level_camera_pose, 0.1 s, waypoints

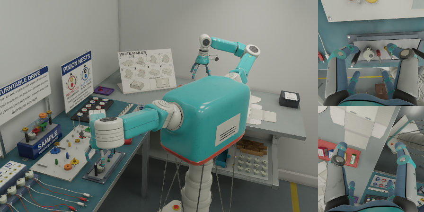R 292 681 1756, -2 100 0, -71 -1 -70, 126, tips 0 -73 123, 72 0 123, 0 72 123, -72 0 123. L -231 854 1097, 0 100 0, -41 0 91, 89, tips 0 53 123, 45 0 123, 0 -50 123, -50 0 123. Base. Camera 925, 2 46 89, 100 -5 0
R573670689498600500429499430126t500500500i500500500m500500500r500500500 L442714524500600500459500591089t500500500i500500500m500500500r500500500 B500500500

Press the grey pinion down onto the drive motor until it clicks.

R573670689500600500429500430126 L442714524500600500458500591079t500495500i494500500m500506500r506500500 B500500499
